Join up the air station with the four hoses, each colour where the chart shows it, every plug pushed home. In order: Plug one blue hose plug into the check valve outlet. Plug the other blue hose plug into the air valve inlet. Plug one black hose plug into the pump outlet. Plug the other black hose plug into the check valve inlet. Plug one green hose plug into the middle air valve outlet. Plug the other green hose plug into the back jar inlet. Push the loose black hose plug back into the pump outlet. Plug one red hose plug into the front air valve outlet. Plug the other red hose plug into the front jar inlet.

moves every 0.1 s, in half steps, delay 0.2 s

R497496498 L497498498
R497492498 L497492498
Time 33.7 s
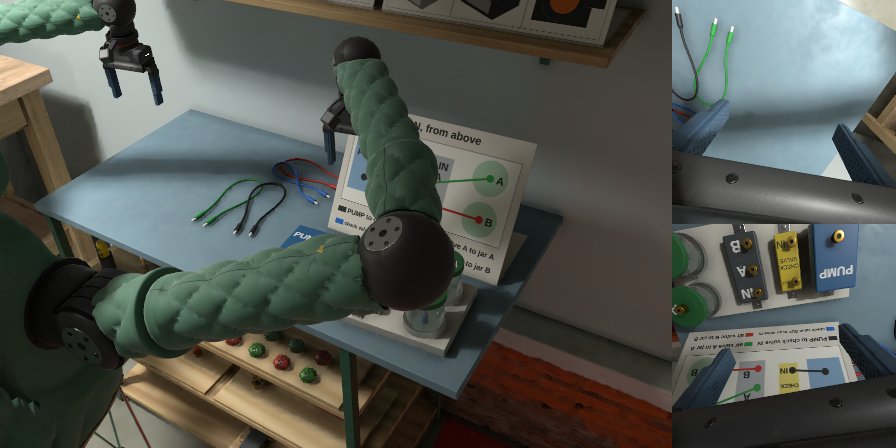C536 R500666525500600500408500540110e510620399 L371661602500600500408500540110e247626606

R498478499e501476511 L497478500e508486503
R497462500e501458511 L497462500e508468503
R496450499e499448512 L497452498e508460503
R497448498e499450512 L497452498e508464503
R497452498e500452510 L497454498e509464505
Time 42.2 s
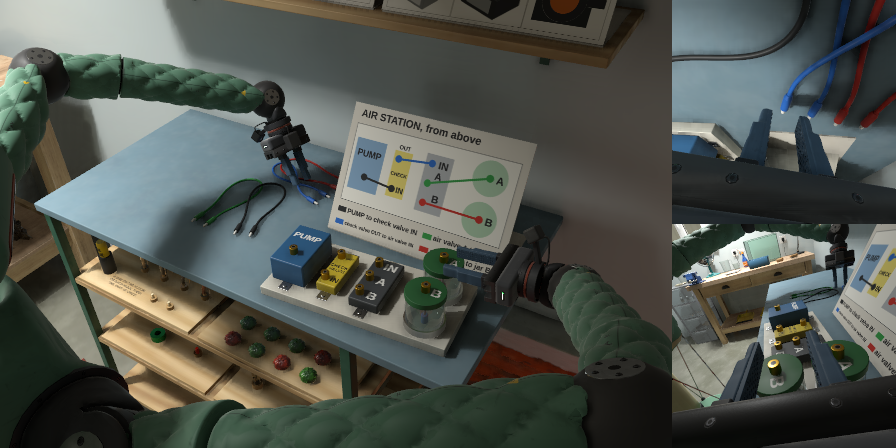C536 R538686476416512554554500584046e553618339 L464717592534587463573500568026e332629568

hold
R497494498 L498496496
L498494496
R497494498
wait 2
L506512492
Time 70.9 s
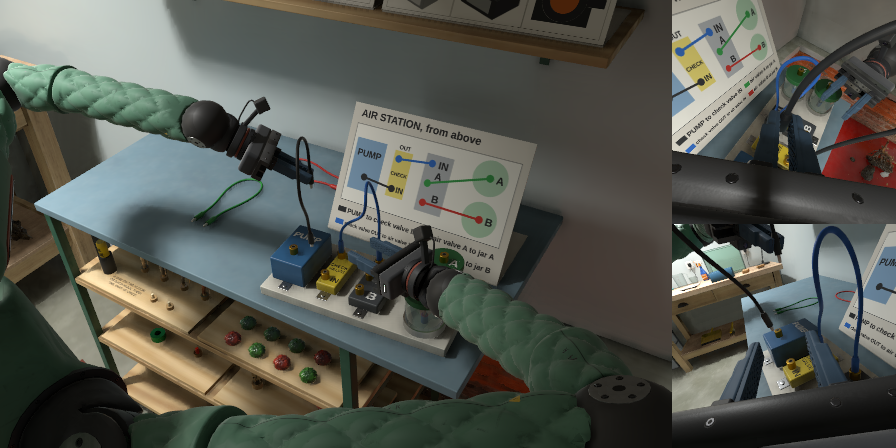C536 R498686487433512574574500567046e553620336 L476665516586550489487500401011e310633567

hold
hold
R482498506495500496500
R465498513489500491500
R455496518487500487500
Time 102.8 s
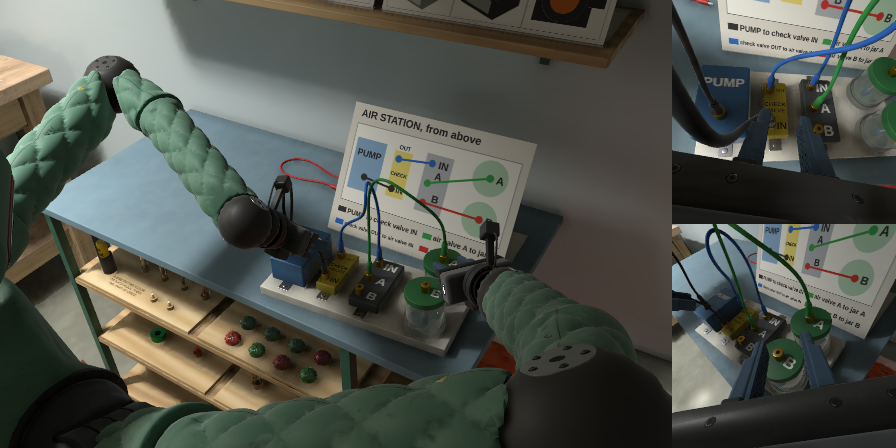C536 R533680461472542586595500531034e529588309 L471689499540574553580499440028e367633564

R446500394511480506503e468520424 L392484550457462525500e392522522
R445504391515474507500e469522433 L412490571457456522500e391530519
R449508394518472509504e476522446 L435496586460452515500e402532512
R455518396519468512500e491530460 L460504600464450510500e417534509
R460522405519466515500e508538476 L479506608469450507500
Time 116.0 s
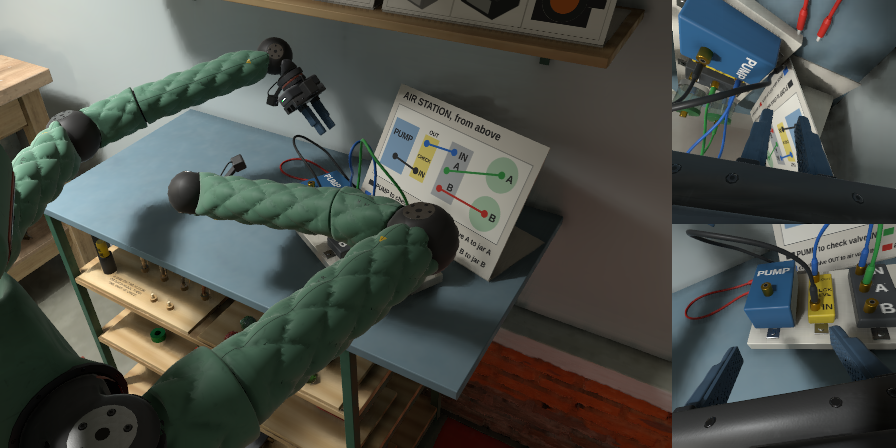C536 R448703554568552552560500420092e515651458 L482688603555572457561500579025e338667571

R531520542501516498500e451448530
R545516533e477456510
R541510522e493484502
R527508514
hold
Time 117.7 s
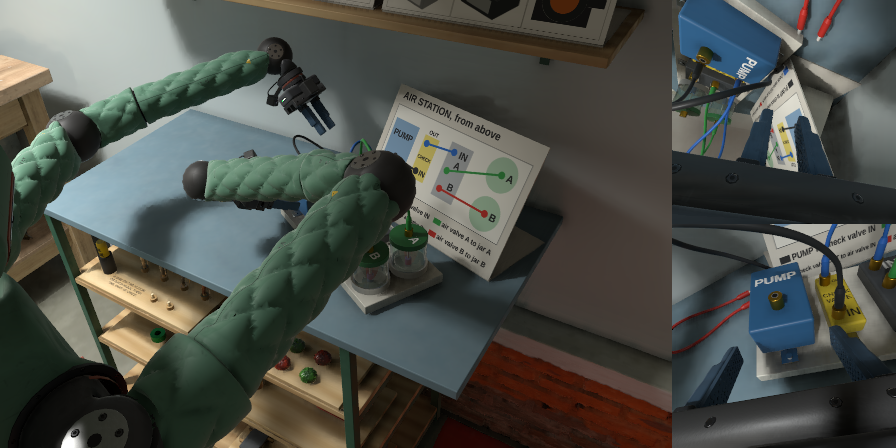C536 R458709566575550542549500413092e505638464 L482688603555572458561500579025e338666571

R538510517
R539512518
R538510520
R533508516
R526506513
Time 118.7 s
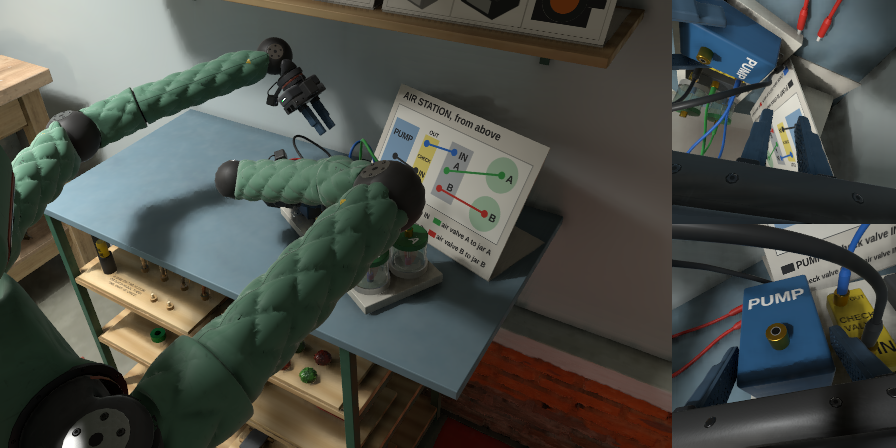C536 R474715576576550542549500413092e509641462 L482688603555572458561500579025e338667571

hold
R500496497502500501469
hold
hold
hold
hold
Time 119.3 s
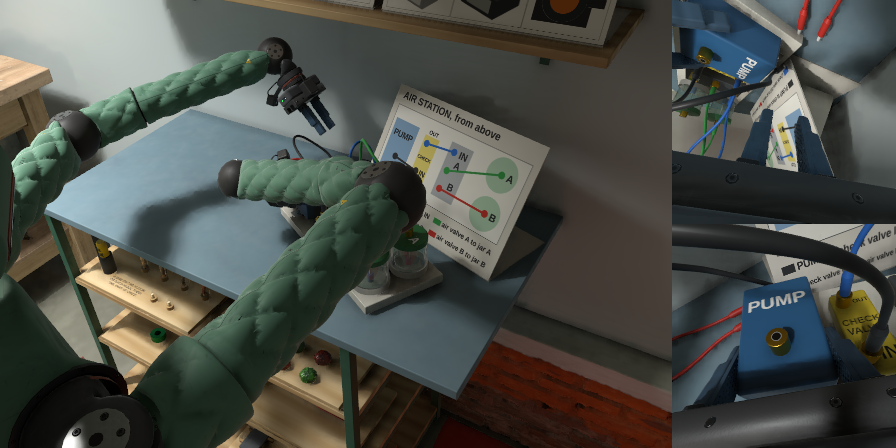C536 R474715576575550542549500413080e509641462 L482688603555572458561500579025e338667571

hold
hold
hold
R495498483500496500500
R489498471500492500500
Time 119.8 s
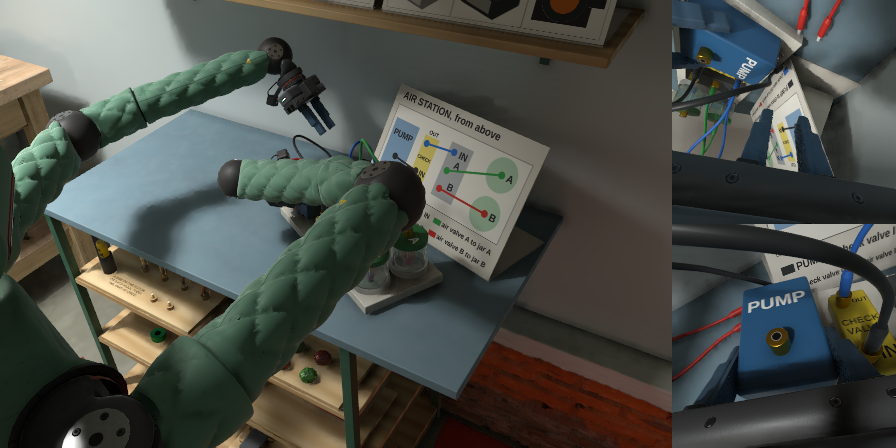C536 R474715576576550542549500413080e509641462 L482688603555572458561500579025e338667571

R487498462500488500500
R489498459501488498500
R488498457500486500500
R487498455500486500500
R490498457500488500500
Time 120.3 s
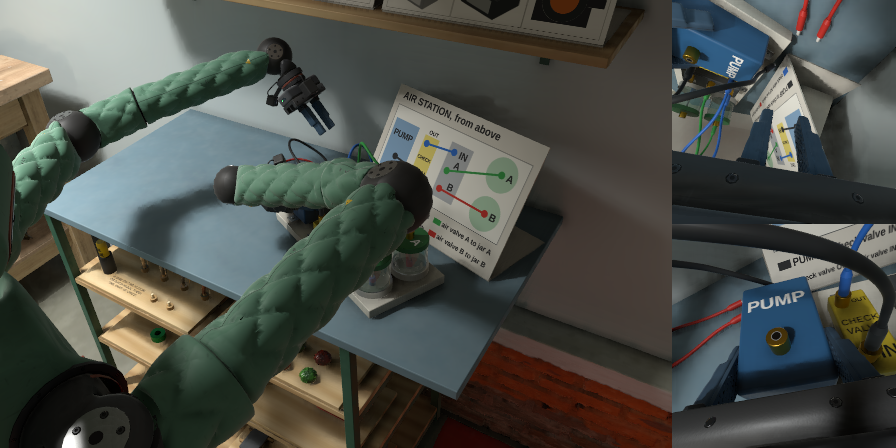C536 R471715570573550547554500416080e513639458 L481688603555572458561500579025e338666571

R492498461500488500500
R491498460500488500500e514494485
R491498460500488500500e514496485
R491498460500490500500
R494498459500488500500
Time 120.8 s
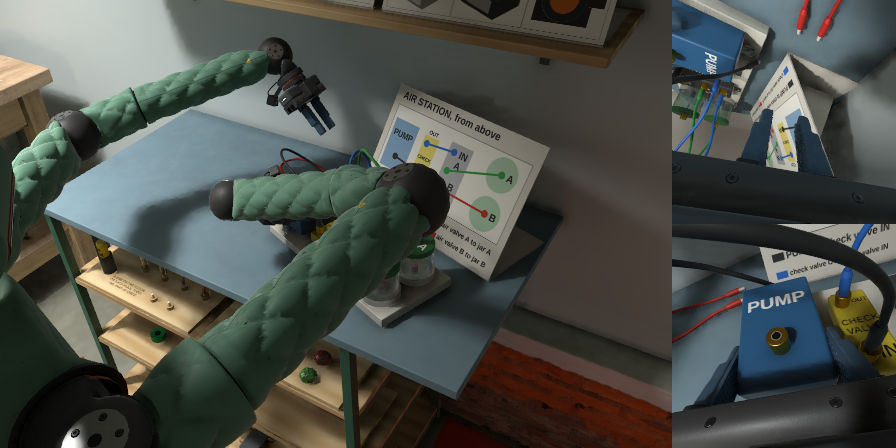C536 R468715560568550554562500422080e518636453 L482688603555572458561500579025e338666571

R495498455499488502500
R496498454500488500500
R496498456500488500500
R496498459500490500500
R496498459499490502500e515494481
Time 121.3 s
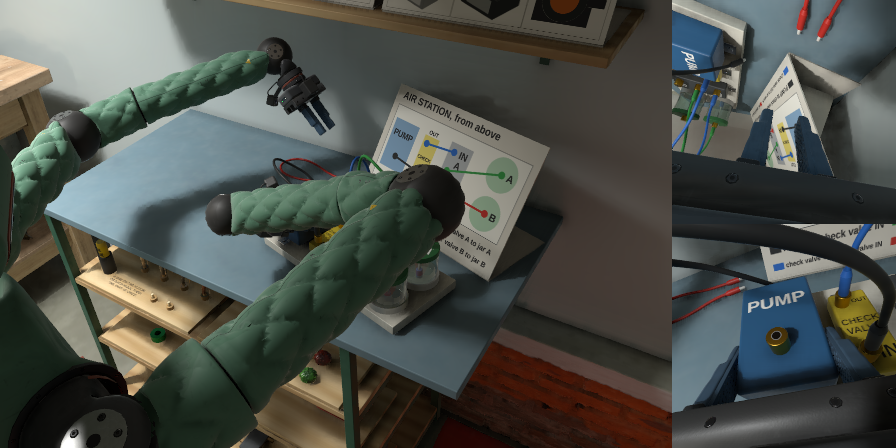C536 R466715552563550560569500427080e522635448 L482688603555572458561500579025e338666571

R496498459499490502500e516494480
R498498458499490502500
R499498456499490502500
R502498456500488500500
R502498456499488502500
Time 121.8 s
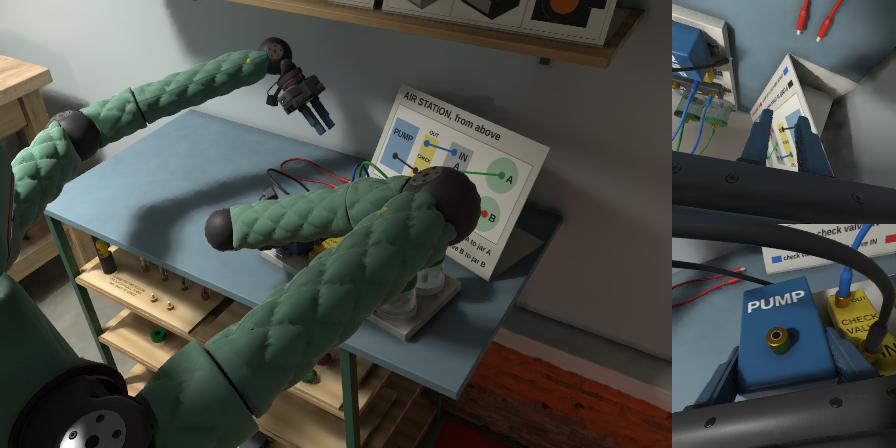C536 R464715542557549565575500434080e528633441 L481688603555572458561500579025e338666571

R502498458499490502500
R502498458499490502500e519496472
R502498458499490502500
R503498457499490502500
R505498458499490502500
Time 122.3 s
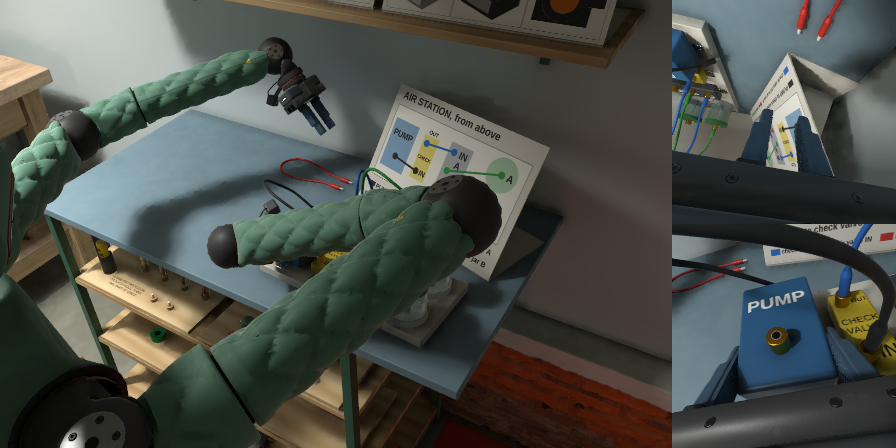C536 R464715533551549571581500441080e532631435 L482688603555572458561500579025e338667571

R505498458499490502500
R505498455500490500500
R506498459500492500500e519496469
R506498467500494500500
R505498471500494500500
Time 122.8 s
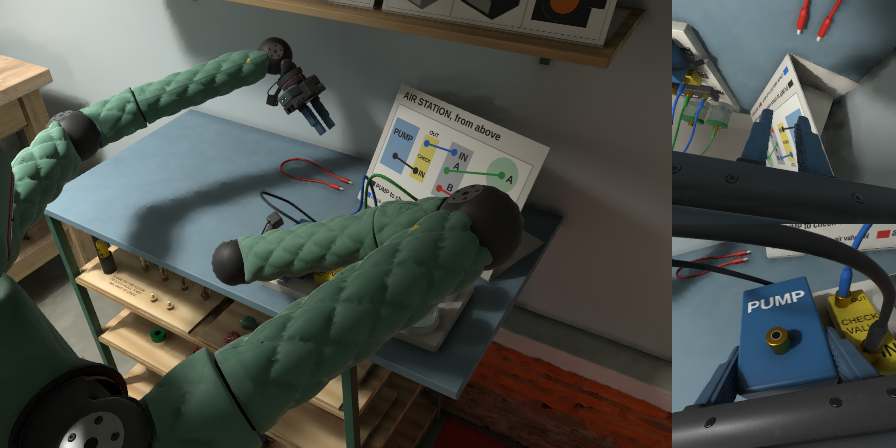C536 R465715522543549575587500450080e539630424 L482688603555572458561500579025e338667571

hold
hold
R503498492497500500500
hold
hold
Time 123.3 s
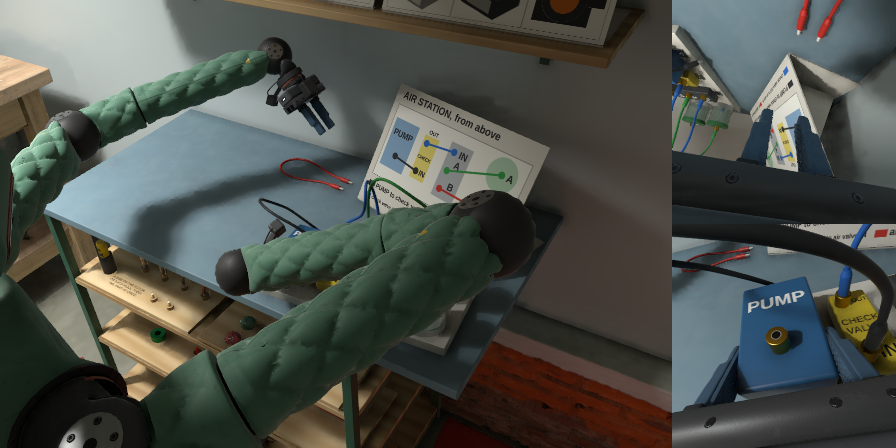C536 R465715518541549577588500453080e540630422 L482688603555572458561500579025e338667571

R500496497500500500500
hold
hold
hold
R500498497
hold
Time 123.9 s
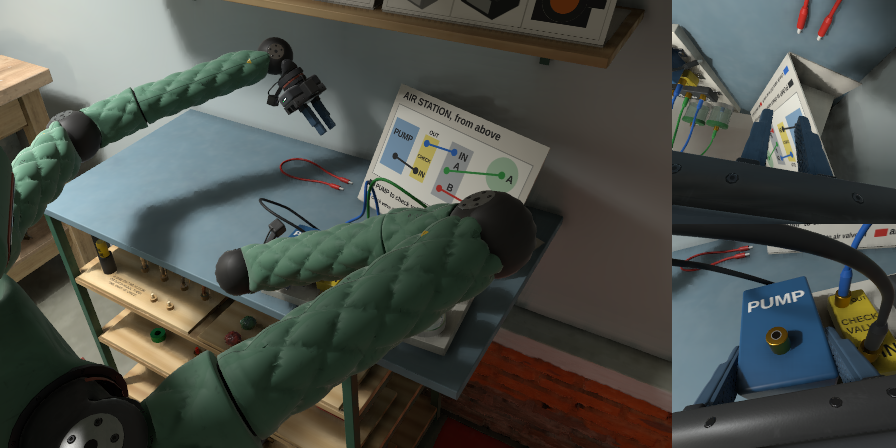C536 R465715518541550577588500453080e540630422 L482688603555572458561500579025e339667571

hold
hold
R498498499500500500514 L498498496500502500500
L493500492505510504500
L483504489508520509503
L474508485513530513500
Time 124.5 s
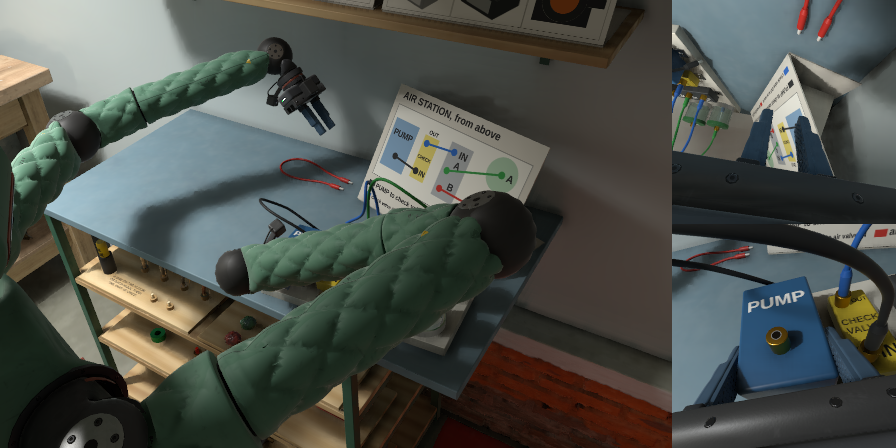C536 R465715518541549577588500453088e540630422 L481688603555572457561500579025e338667571

R499494494 L467512484516538515500
R494490475 L458514482522546517500
R486484456e506496489 L454516484526550518500
R478480444499500502500e503492490 L454516484529552515500
R474478439497496500497e505490484 L455514485530554513503
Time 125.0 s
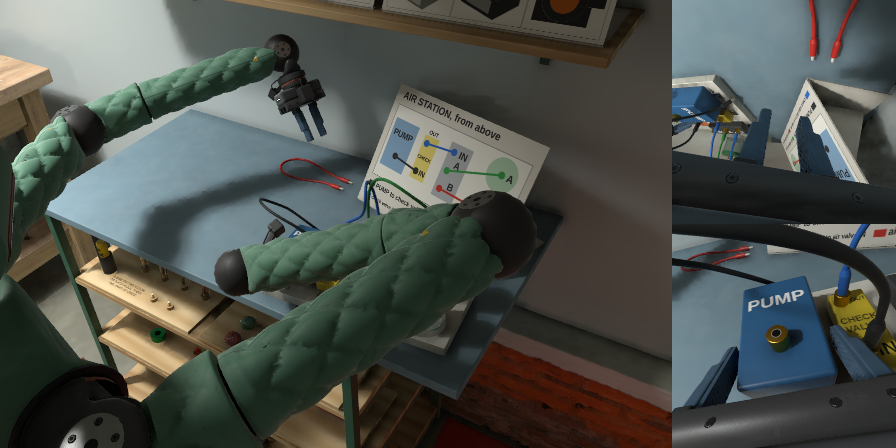C536 R465715516541550577588500453094e540630421 L474692600532583454582499557028e342663571

R484476436496486502500e517484452 L457516487530556511500
R500474442492476504500 L461512488528554507500
R516474444486464505495 L467508487524556501500
R529474444483452505490e541454331 L470506487520558500500
R534474443481448505500e532442317 L477506487517556498500
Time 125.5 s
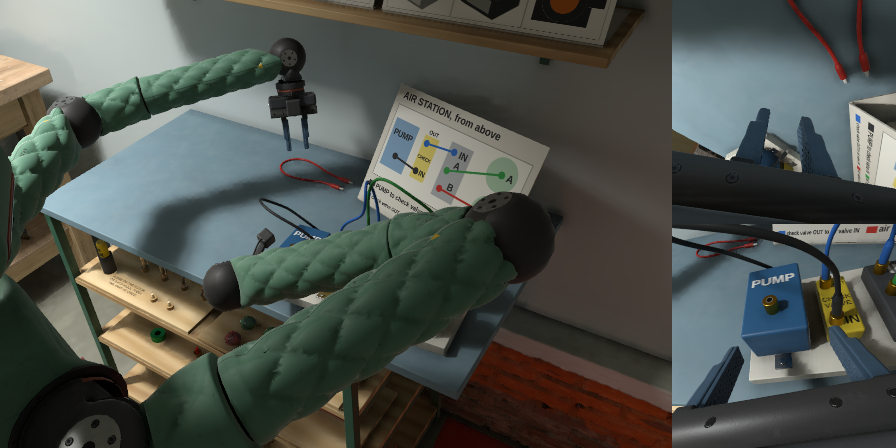C536 R461709499529554579594499466086e547621402 L461697597501596473600499503031e340657571

R535472439480446502494e517454320 L481504488512556497500
R536470437484450500500e510478328 L484502488510552497500
R535474439489456501500e503492350 L489500489507546498500
R536476442492460501494e490484373 L492500491504542498500
R533478447497468500500e486486395 L493500492504536498500
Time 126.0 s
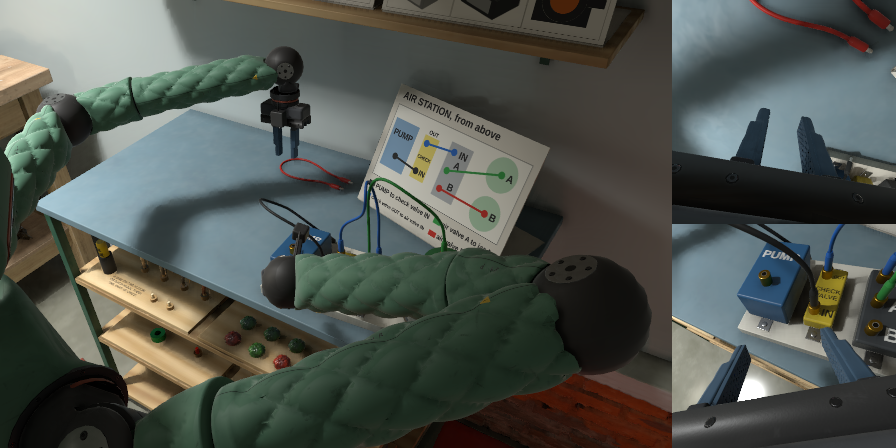C536 R469702485494566575600499508075e552612362 L455699594494599487590500456031e336656571

R530482452502476501500e487494413 L493498492502532497500
R529484454502478501500e484492424 L492498494502530497500
R527486453502478501495e479484433 L493498492502530497500
R529486454506482502500e488522422 L493500492502532497500
R530484452510484503500e498576405 L493498492502532497500
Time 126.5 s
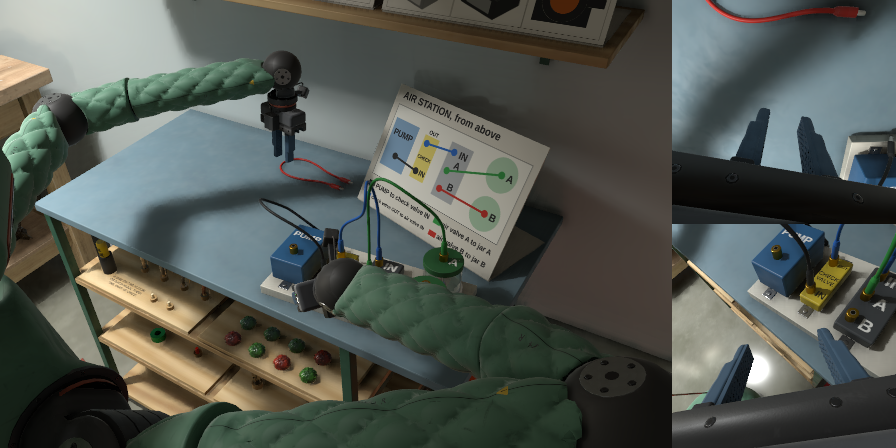C536 R479697469471567568592500539064e547610326 L454700592492599493567500426031e334656571

R529488449509484505500 L493498492502532497500
R532488446511486506495e491614404 L493498489502534497500
R532488443514488508500e480620403 L492500491501536496500
R530486442515488510500e471618401 L492500491502536494500
R531486441515490510496e461608414 L492500491502538494500
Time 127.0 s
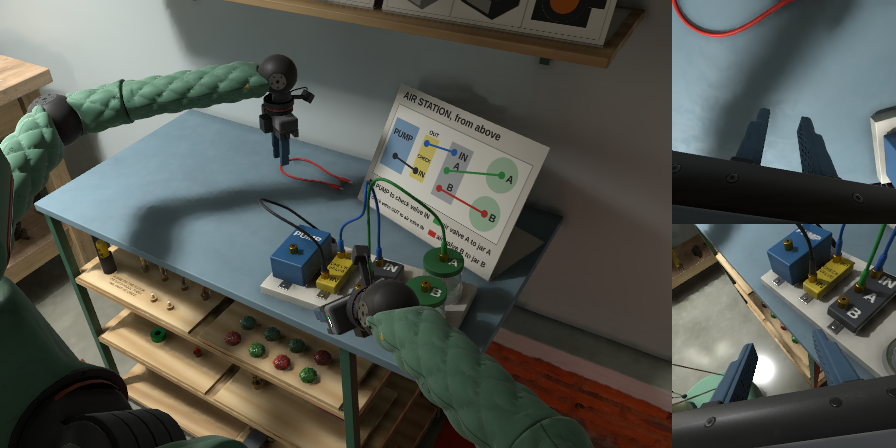C536 R488694455458559569586500551059e543639295 L452700589494600498540500408031e330657571

R536484437519490512500 L490500490501542496500
R541484431522490514496 L490500490499546494500
R545484423522490517500e434586423 L491500488499550494500
R549482414525488520497e430558427 L491500485499554492500
R551482413525488520500e435532437 L496500482497560490500
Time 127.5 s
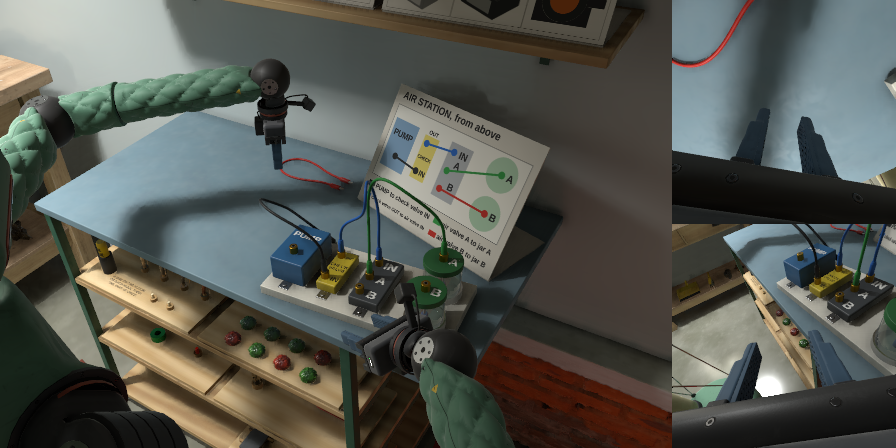C536 R499690437446540574581500559051e526671268 L451700587499600500501500400031e326658571

R546482422522490517500e450518456 L503500480496562492500
R538486438517490514500e468520475 L513502477496560492500
R529490454513492513500 L520502475496560492500
R515492474507496508500 L526500470493560492500
R502496491503498502497 L533500467493560492500e537508501
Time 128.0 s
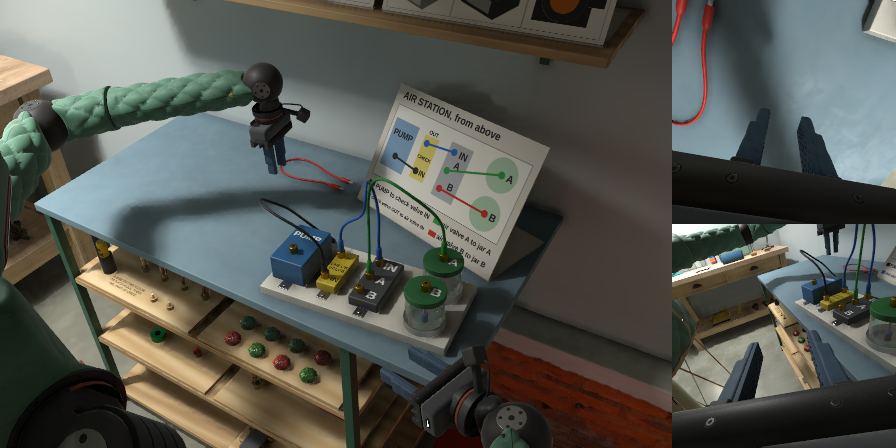C536 R512686416435515574575499566048e510680254 L452701581506600496446500416031e324661571

R497496500500498500497 L537500466492562494500
L538498464492560494500
L542500462489560494500
L540498465490560497500
L540498462490560497500
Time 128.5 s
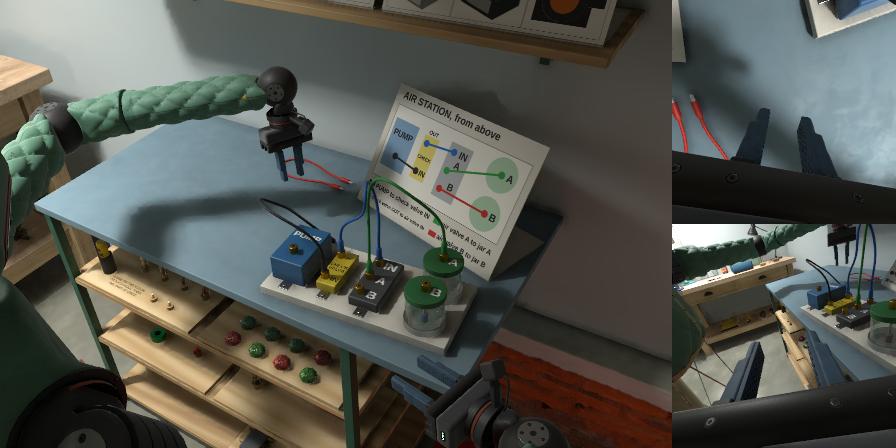C536 R513686414433512573574500568045e510680254 L462702573507599487411500454031e332662571

L538498464490560497500
L537500466490560500500
L537500466489560501500
L534500466490556503500
L529502467492552504500e577490486
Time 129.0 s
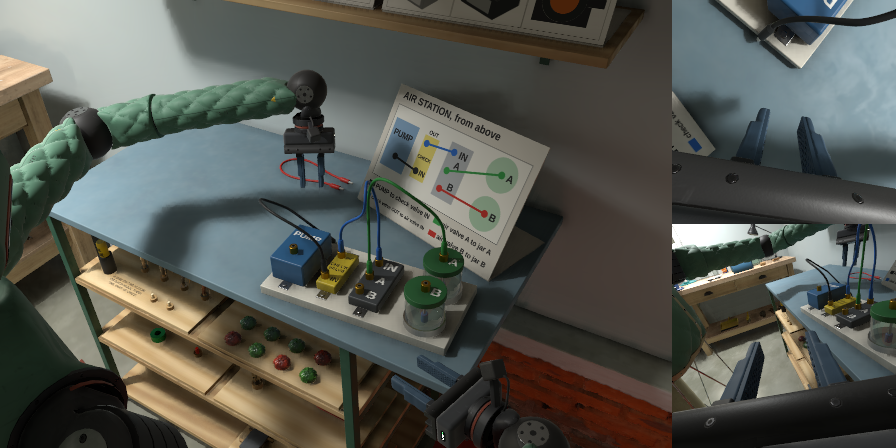C536 R513686414433512573574500568045e510680254 L473702563497597475401500511031e349665570

Re509498507 L526504464492546504500e564466489
Re509492507 L522506462492540504500e558452487
L518512458493536505500e555464485
Re511490506 L513524451493534505500e554488483
L510522452493528505500e548482484
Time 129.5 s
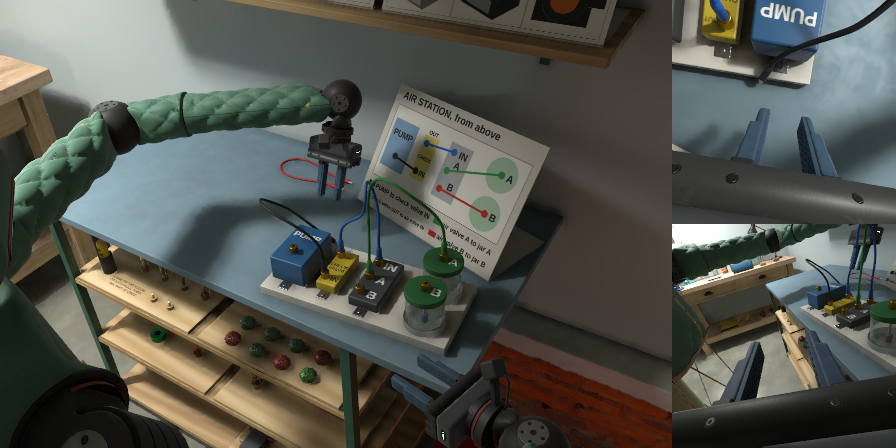C536 R513686414433512573574500568045e510680254 L483704552479594472419500558031e368657566

L507518462495522503500e541486486
L504508475496514502500
L499502489
hold
L497496500500500500500
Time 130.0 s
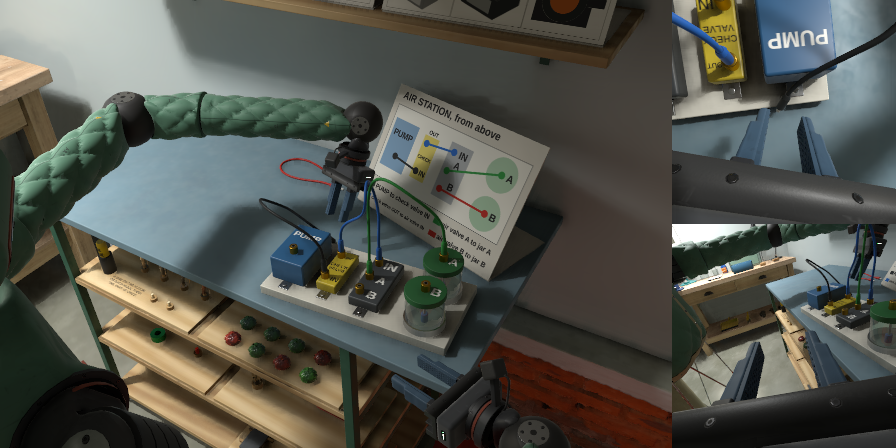C536 R514686414433512573574500568045e510680254 L485709543470591472432500574031e375654564

hold
hold
hold
R494498501
R492498501
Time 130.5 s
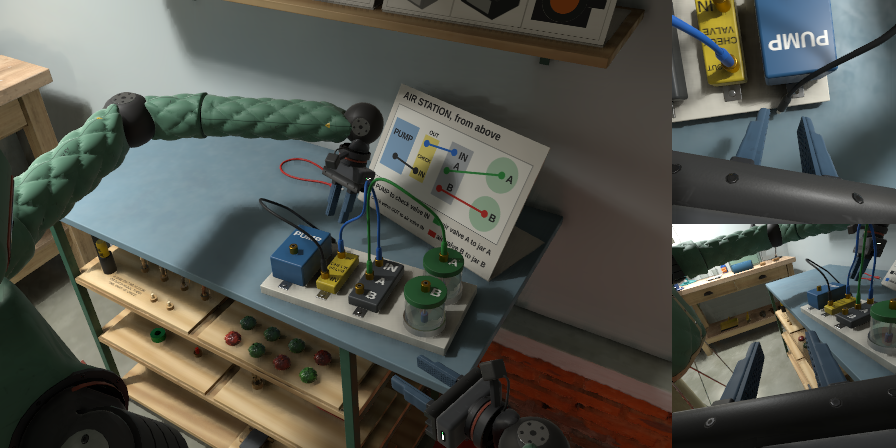C536 R513686414433512573574500568045e510680254 L485710542470591472433500574031e375654564

hold
R497496500
hold
hold
L494508495500502500500
L489524491501506498500
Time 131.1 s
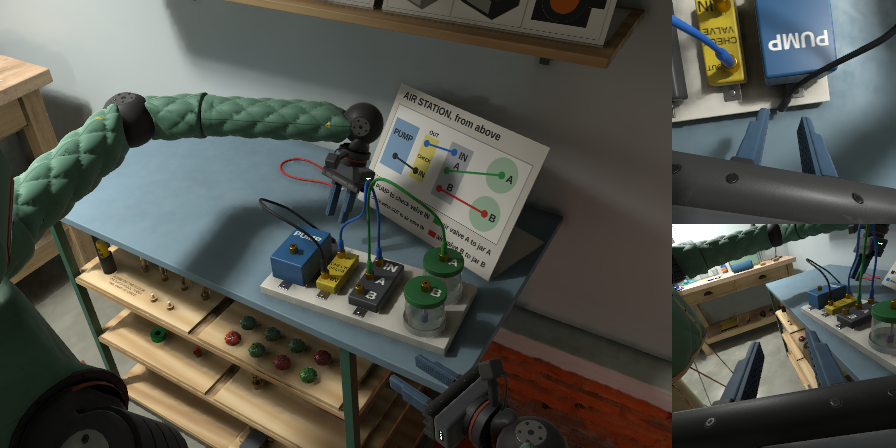C536 R513686415433512573574500568045e510680254 L485710542470591472433500574031e375654564

L486530492501508498500
L486528492500508500500
L489524491500506500500
L489522491
L489520494501502498500
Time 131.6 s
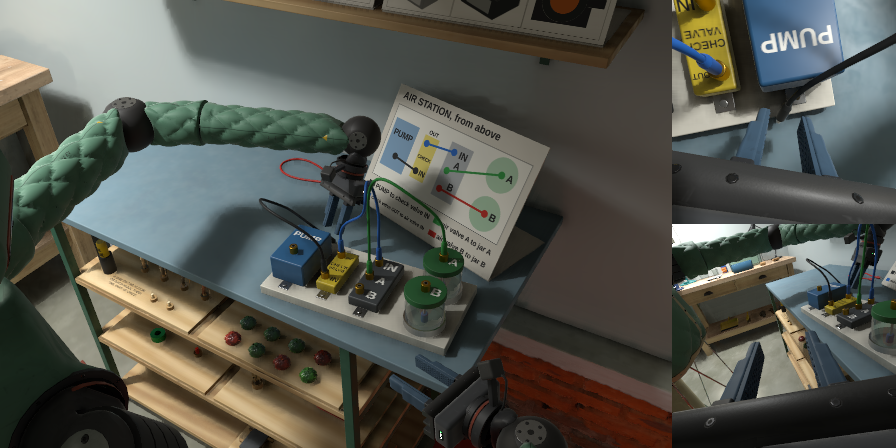C536 R513686415433512573574500568045e510680254 L483717540468591475437500578031e374658565

L489518494
L494512495
hold
hold
L496496499500500500469
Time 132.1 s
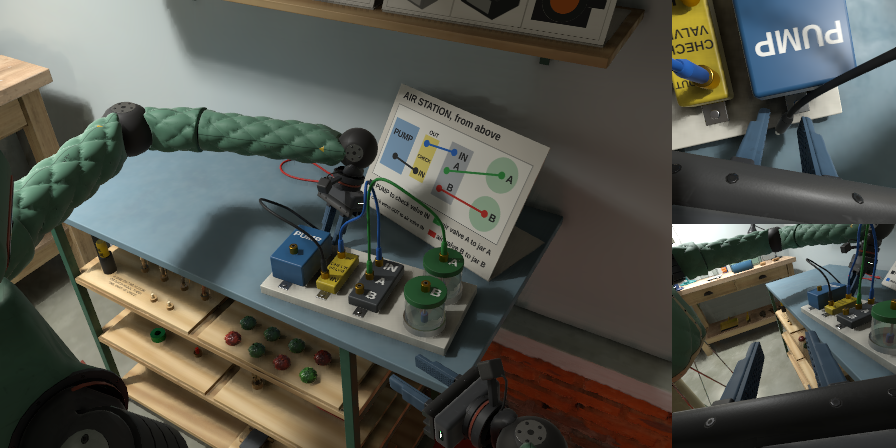C536 R513686415433512573574500568045e510680254 L481722539469592475438500578031e373660565

hold
hold
hold
hold
hold
hold
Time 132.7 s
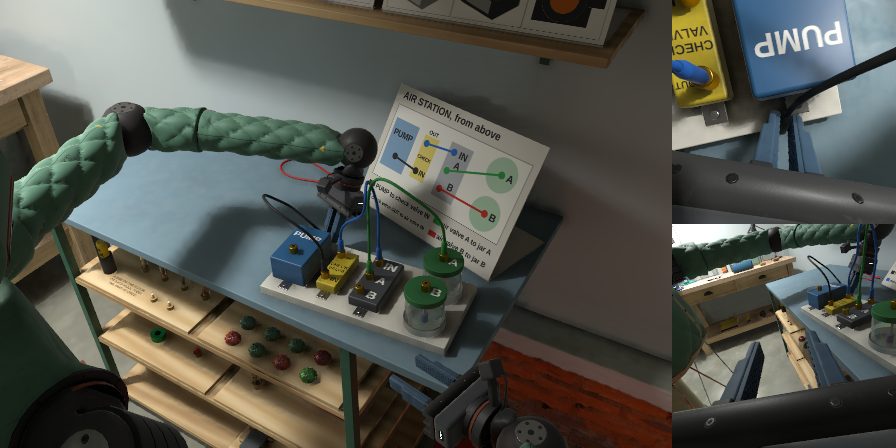C536 R513686415433512573574500568045e510680254 L481722539469592475438500578011e373660565

hold
L497496500
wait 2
L492486504500492500500
L489474507501484498500
L487464510502478497500e481486505
Re508500506 L484462510502474497500e478482503
L484460510502472497500
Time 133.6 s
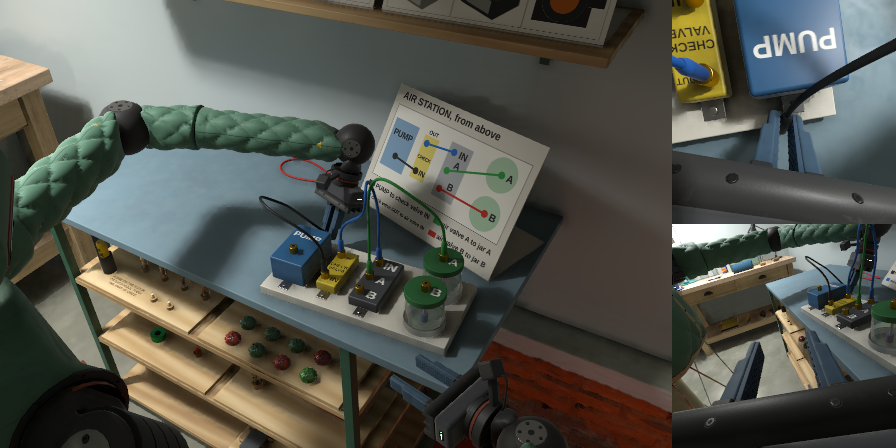C536 R513686415433512573574500568045e510680254 L480719540470592474433500575011e370659566

L484460510502472497500
L484460510501474498500
L483462509501474498500
L479464507500472500500
L478466503497470500500
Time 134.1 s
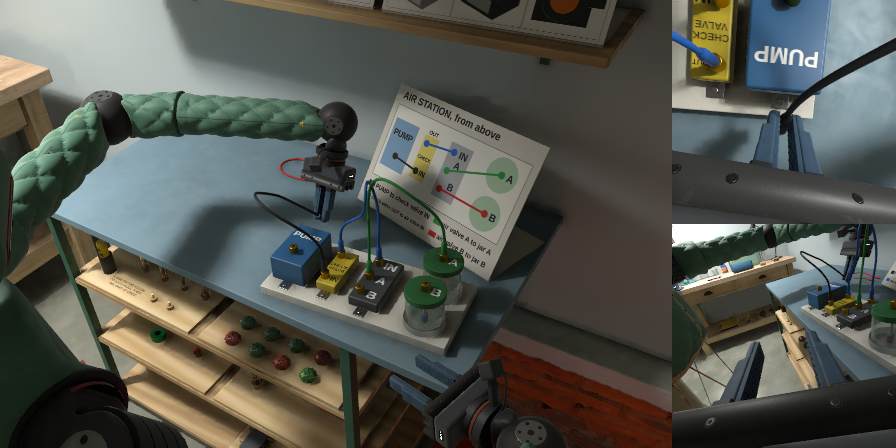C536 R513686415433512573574500568045e510680254 L476708543481593470415500553011e359653568

L473470499496468502500
L471472495494468501500
L470474497494466501500e461494505
L469474494492466501500e464496504
L469474494492466501500e459496504
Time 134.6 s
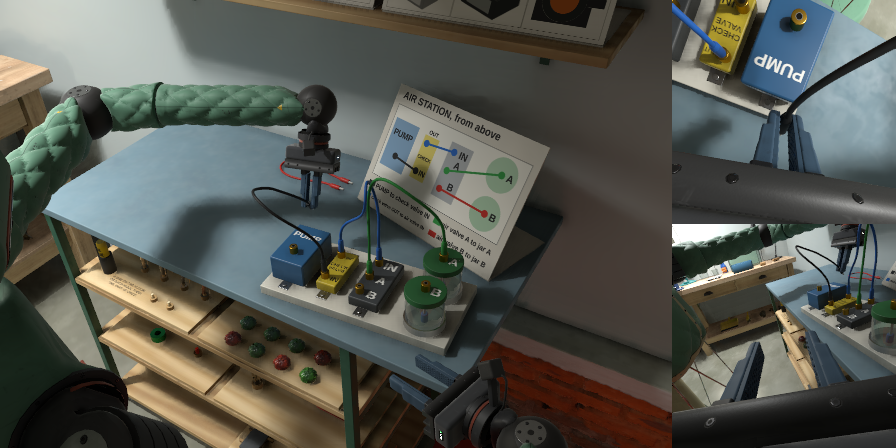C536 R513686415433512573574500568045e510680254 L471701543489592464404500529011e350652570

L471474495492468501500e458498502
L471474495492468501500
L472472493493468499500
L473476492491468498500
L476478489488468499500
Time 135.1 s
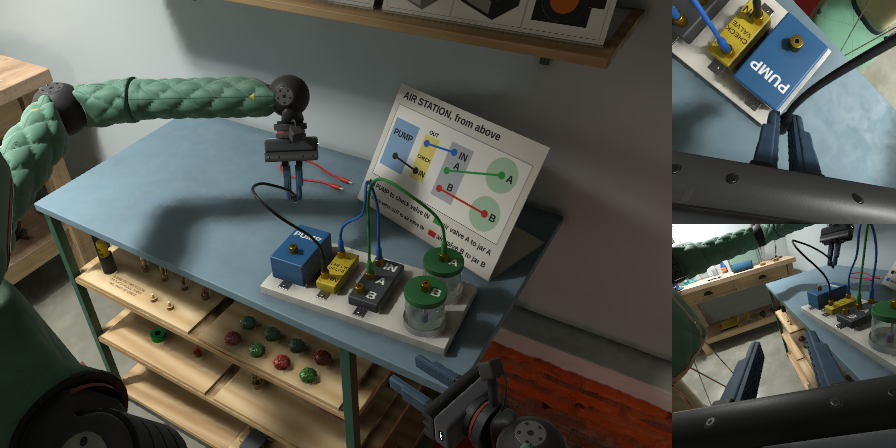C536 R513686415433512573574500568045e510681254 L463694542501589455400500497011e336650571

L480480484485470496500
L486482479482472494500
L492484471481474492500
L496486466476476492500
L501490463476476489500e468522498
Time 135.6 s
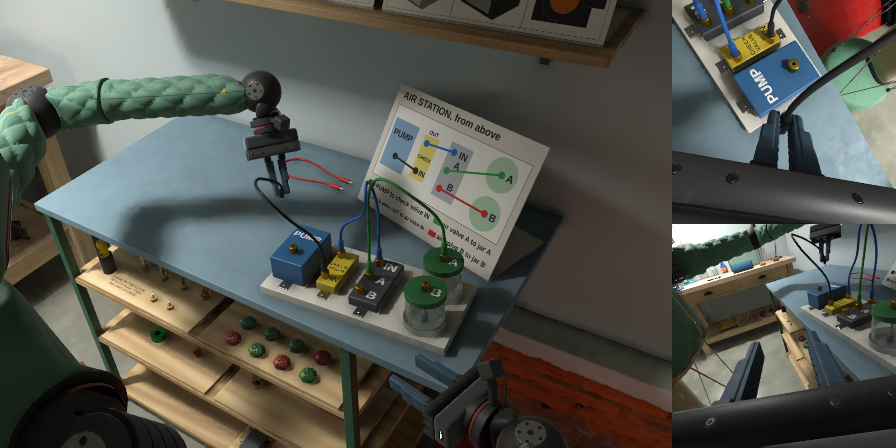C536 R513686415433512573574500568045e510681254 L458689538518583448405500468011e322652570

L501490463477478487500
L501488463477480487500
L504492462475480486500
L508494463478480486500
L511498463481480485500
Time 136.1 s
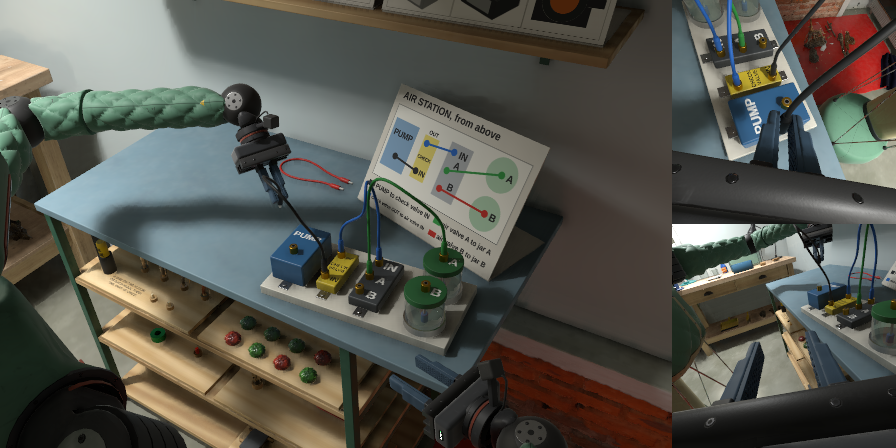C536 R513686415433512573574500568045e510680254 L459686527540566437416500446011e310659569

L520508462486484489500
L524518463491486493500
L521528473495490493500e519514502
Re509496507 L512534484
L503532492498498499500
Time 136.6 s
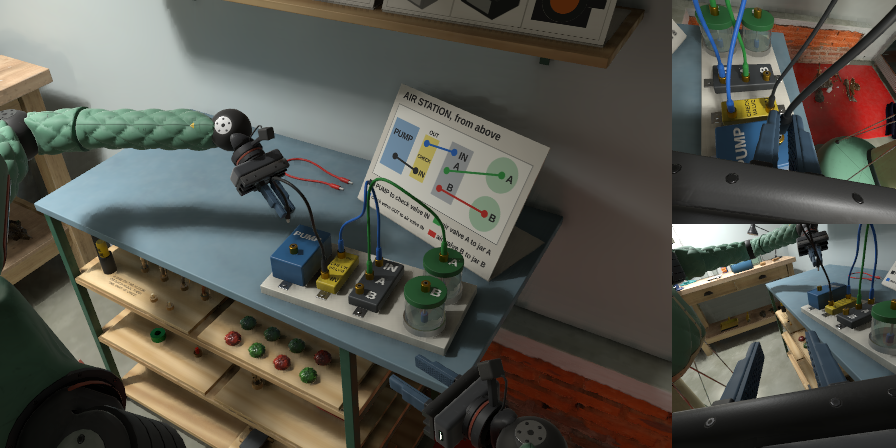C536 R513686414433512573574500568045e510680254 L464688517555554436424499435011e308664569

L498530496
L497520500
L497504500
hold
hold
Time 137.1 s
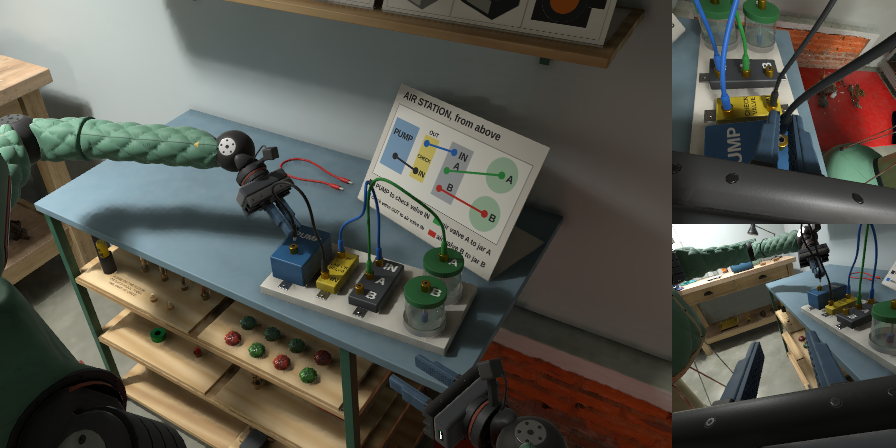C536 R513686415433512573574500568045e510680254 L466697515558552437426500433011e309667569

hold
L496500499
L492502497
L491502495
L492502497
L495506496
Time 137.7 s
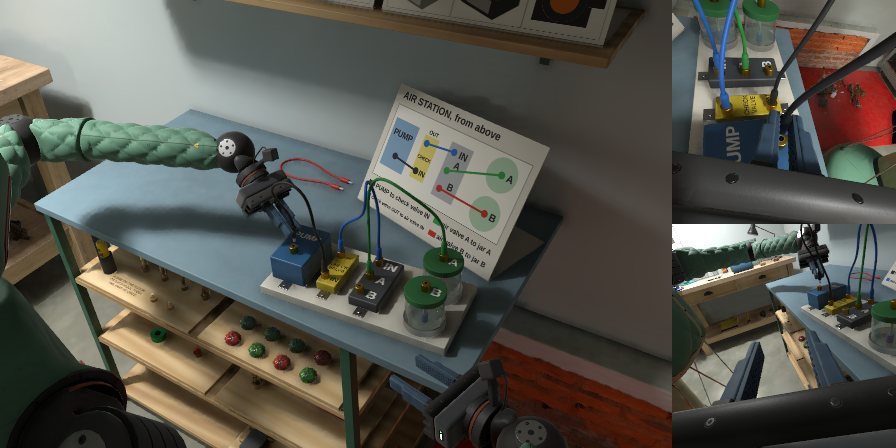C536 R513686415433512573574500568045e510680254 L465698515557552437426500433011e308667569

L497508498
L497506500
L497506500
L497508500
L497508500
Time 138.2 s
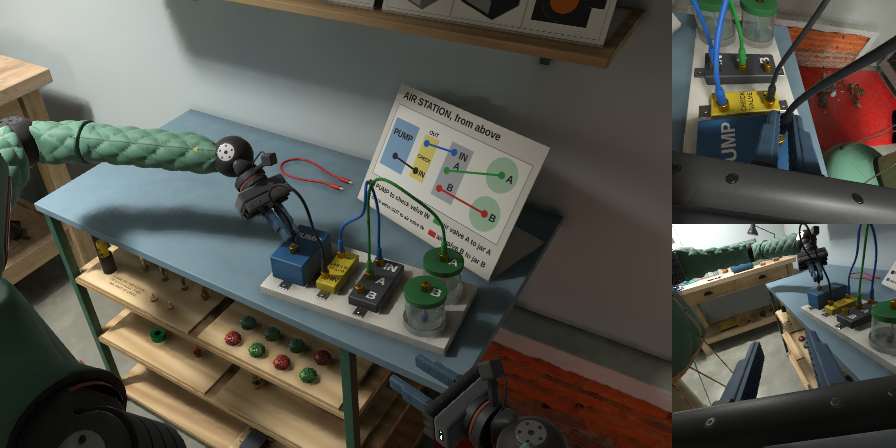C536 R513686415433512573574500568045e510680254 L464700514557552436426499433011e308668569

L497510500
L498512499
L498512499
L498514499
L498518499502500501500
